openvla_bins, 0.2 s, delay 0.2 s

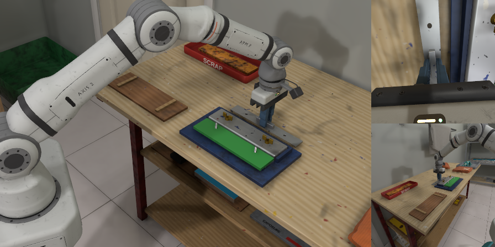R 232 -8 1318, -1 79 62, -72 43 -55, 11. Base. Camera 1586, 1 -79 -62

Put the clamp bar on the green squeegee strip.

123 114 110 128 128 128 1 128 128 128
